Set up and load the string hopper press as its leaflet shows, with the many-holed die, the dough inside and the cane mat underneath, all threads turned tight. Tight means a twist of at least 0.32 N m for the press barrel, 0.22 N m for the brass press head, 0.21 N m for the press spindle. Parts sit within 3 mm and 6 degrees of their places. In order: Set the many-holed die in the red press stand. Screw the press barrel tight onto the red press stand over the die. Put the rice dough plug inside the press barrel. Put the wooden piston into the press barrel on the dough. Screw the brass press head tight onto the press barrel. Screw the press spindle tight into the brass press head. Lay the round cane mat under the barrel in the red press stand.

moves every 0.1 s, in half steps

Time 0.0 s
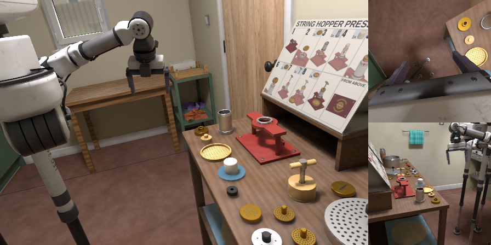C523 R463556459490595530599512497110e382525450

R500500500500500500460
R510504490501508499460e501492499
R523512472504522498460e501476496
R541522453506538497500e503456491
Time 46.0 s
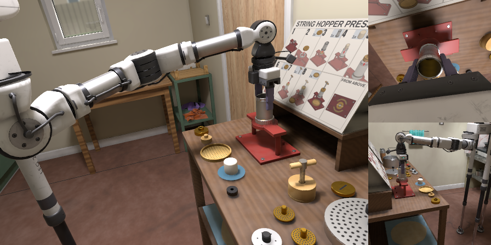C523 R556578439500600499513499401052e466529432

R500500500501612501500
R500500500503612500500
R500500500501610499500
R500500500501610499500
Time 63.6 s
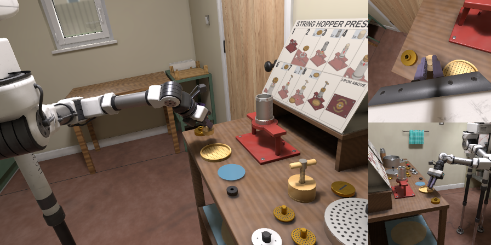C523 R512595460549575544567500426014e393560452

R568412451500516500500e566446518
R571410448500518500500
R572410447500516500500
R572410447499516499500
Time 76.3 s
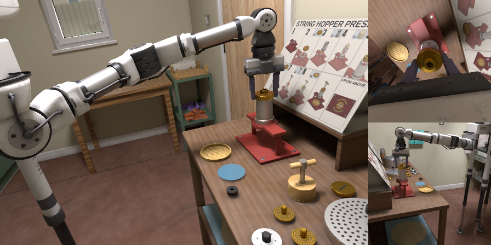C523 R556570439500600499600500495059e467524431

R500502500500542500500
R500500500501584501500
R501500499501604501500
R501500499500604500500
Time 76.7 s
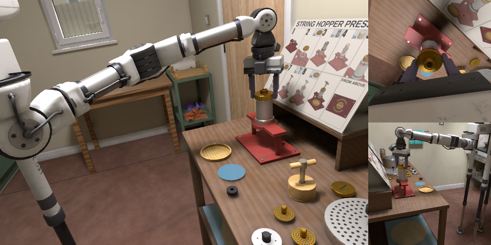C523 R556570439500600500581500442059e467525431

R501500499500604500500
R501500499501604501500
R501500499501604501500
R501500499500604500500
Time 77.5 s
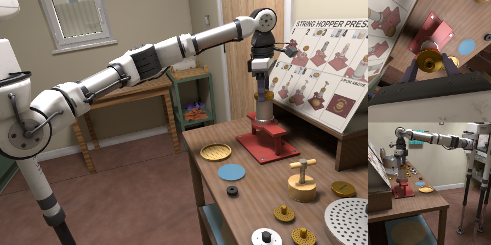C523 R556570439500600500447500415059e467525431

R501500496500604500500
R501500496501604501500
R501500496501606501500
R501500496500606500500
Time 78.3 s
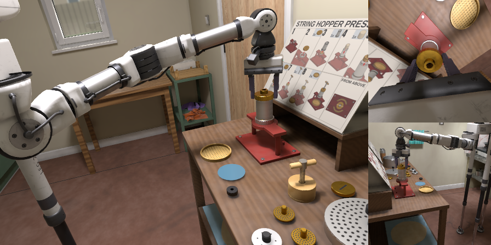C523 R556570439500600500412500547059e467525431

R500490494499582501500
R498490496500556500500
R498488496500528500500
hold
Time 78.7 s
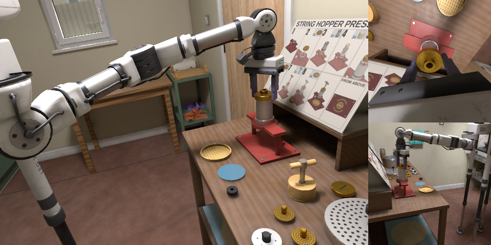C523 R556570439500600500433500575059e467525431

hold
R498490496500500500510
hold
hold
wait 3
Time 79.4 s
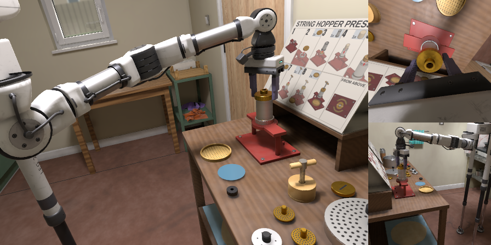C523 R556569439500600500434500575069e467525431

hold
hold
R500502500499492501500
R500500500500456500500
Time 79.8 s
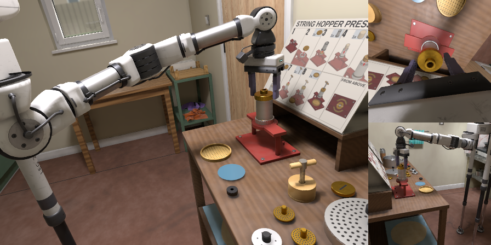C523 R556569439500600500432500573069e467525431

R501500501500414500500
R501500501500392500500
R501502501500388500500
R500502500500390500500
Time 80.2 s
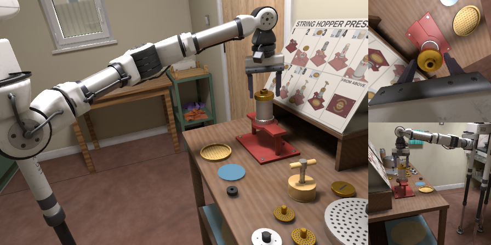C523 R556569439500600500401500513069e467524430

R500500500499390499500
R500500500499388499500e497506503
R499500501500388500500
R500502500500388500500
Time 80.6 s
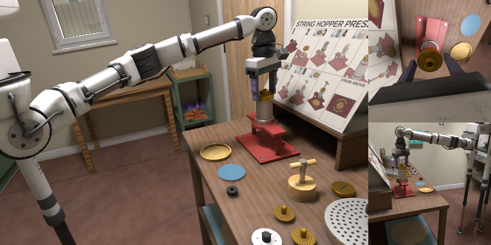C523 R556569439500600500422500437069e467525431

R500500500501388499500
R500500500500390500500
R500500500500390500500
R500502500500388500500
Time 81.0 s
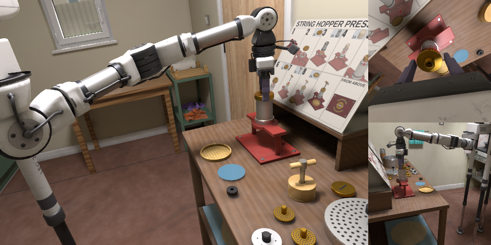C523 R556569439500600500491500400069e467524430

R500502500501388499500
R500502500499388499500
R500500500499390499500
R500500500500390500500
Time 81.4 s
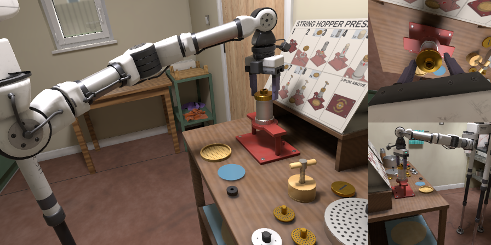C523 R556570439500600500566500425069e467524431

R500500500500388500500
R500502500500388500500
R499502501500388500500
R500500500500390500500
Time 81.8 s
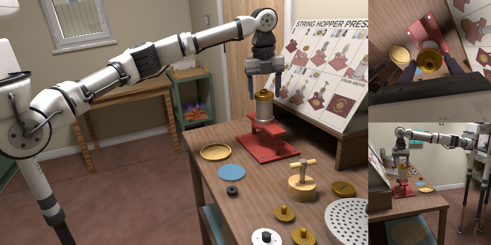C523 R556570439500600500600500496069e467524431

R500500500500390500500e500504500
R500500500501388499500
R500502500500392500500
R500500500500416500500
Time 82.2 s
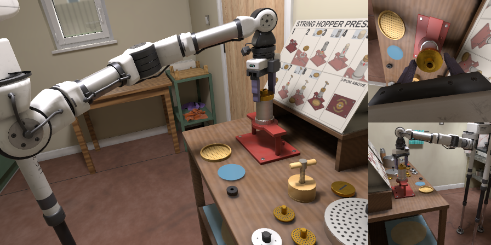C523 R556570439500600500573500569069e467524431

R500500500500444500460
R500500500500472500460
R500500500500490500460
hold
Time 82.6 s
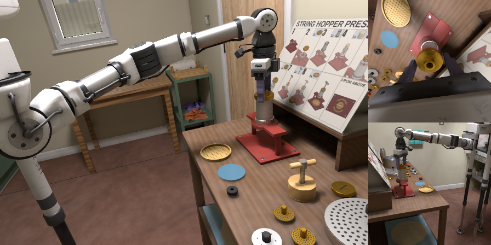C523 R556570439500600500552500585061e467524431

R500500500500502500460
R500500500500502500490
R500500500500508500490
R500500500500544500490
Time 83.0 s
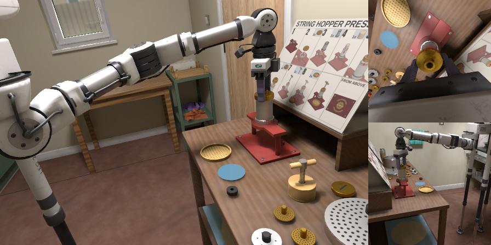C523 R556570439500600500554500584059e467524431

R500500500500586500500
R500500500500608500500
R500500500500610500500
R500500500500610500500
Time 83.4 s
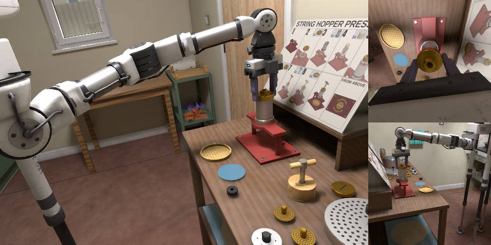C523 R556570439500600500595500530059e467524431

R500500500500612500500
R500500500501612501500
R500500500501612501500
R503500500501612501500
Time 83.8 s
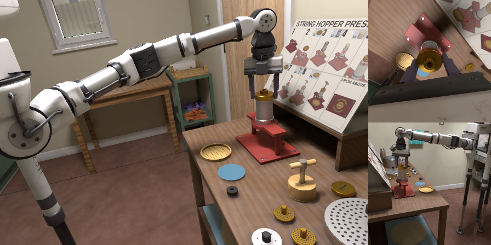C523 R556570439500600500588500452059e466524431

R503500500501612501500
R503500500501612501500
R503500500501612501500
R503500500501610501500
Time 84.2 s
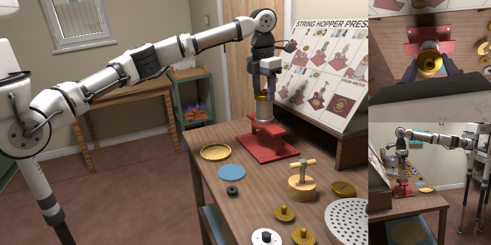C523 R556570439500600500526500403059e467525431

R503500500501610501500
R503500500501612501500
R501500499501612499500
R501500499501612499500
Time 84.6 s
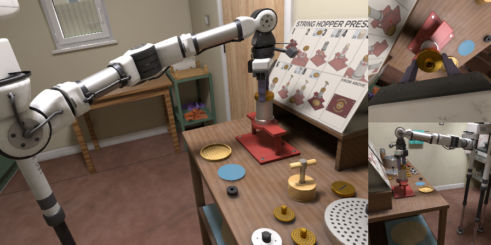C523 R556570439500600500448499414059e467525431

R501500499500612500500
R501500499501612501500
R501500499500612500500
R501500499500612500500
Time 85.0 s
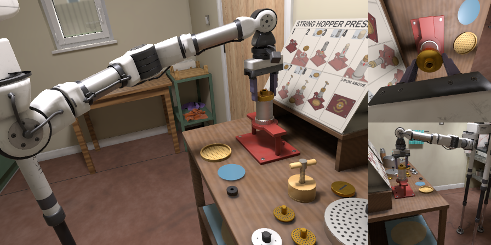C523 R556570439500600500402500478059e467525431

R501500499500612500500
R501500499500612500500
R501500499500606500500
R501500499500584500500
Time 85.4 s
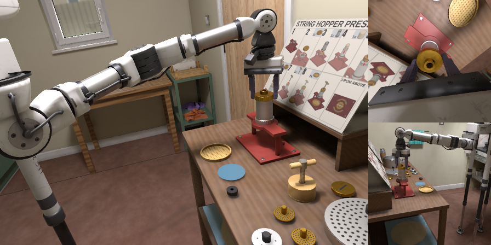C523 R556570439500600500416500555059e467525431

R500500497500556500500
R500500497500530500500
hold
hold
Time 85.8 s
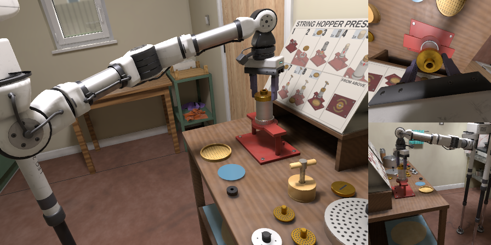C523 R556570439500600500434500575059e467525431

hold
R501500499500498500510
hold
hold
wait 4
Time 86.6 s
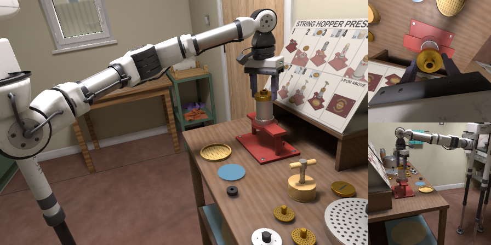C523 R556570439500600500434500575066e467525431

hold
R499500501500476500500
R499500501500434500500
R499500501500400500500
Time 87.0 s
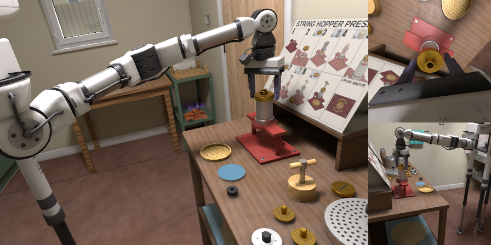C523 R556570439500600500419500559069e467525431

R500500500500390500500e500506500
R500500500500388500500
R500500500500388500500
R500498500500388500500
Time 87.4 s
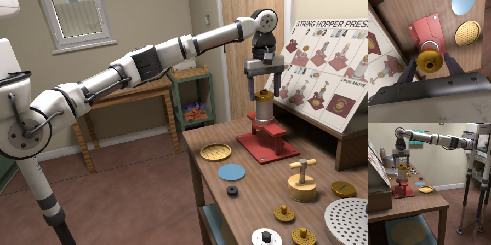C523 R556570439500600500402500483069e467526431

R500500500499390499500
R500500500500390497500
R500500500500388500500
R500500500500388500500
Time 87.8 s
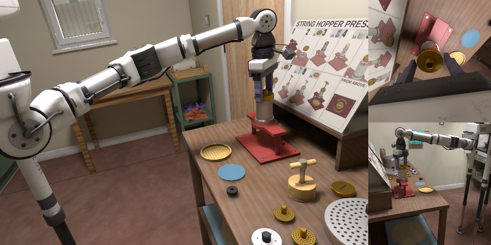C523 R556570439500600500444500417069e467525431

R500500500500388500500
R500500500500388500500
R500500500500390500500
R500500500500390500500
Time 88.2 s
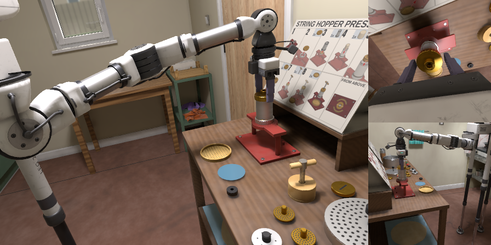C523 R556570439500600500521500402069e467525431

R500500500501388499500
R500500500501388499500
R500500500499388499500
R500500500499390499500
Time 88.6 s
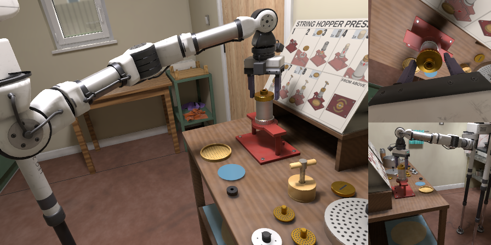C523 R556570439500600500586500448069e467524431

R500500500500390500500
R500500500500388500500e500504500
R500500500500388500500
R500502500500388500500
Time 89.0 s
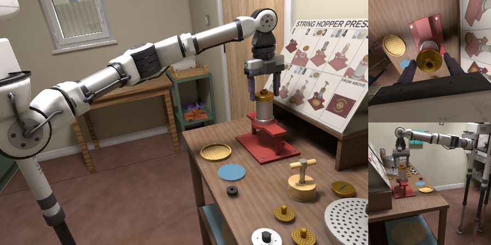C523 R556570439500600500597500526069e467524431

R500500500500390500500
R500500500500404500500
R500500500500430500500
R500500500500458500500
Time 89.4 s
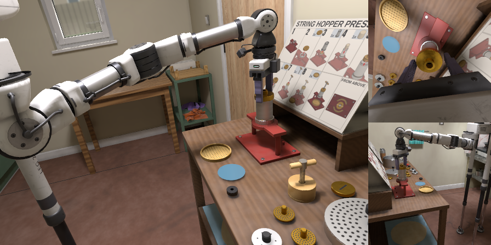C523 R556570439499600500559500581069e467524430

hold
R500500500500496500500
hold
R500500500500500500460
R500500500500500500460
R500500500500500500460
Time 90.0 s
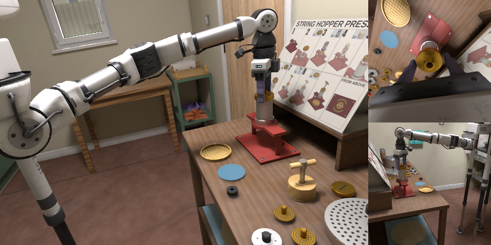C523 R556570439499600500552500585069e467524430

hold
hold
R500500500501500499460
R500500500501500499490
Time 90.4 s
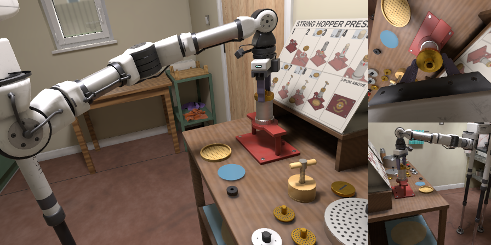C523 R556570439500600500552500585059e467524431

R500500500500500500490
R500500500500524500490
R500500500500568500500
R500500500500600500500
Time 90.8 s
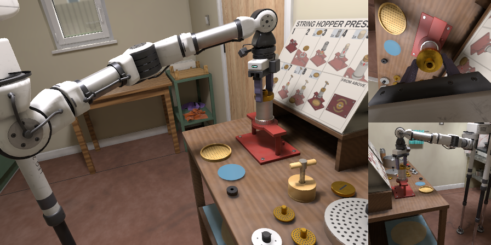C523 R556570439500600500576500565059e467524431

R500500500500610500500
R500500500500610500500
R501500501500610500500
R501500501501612501500
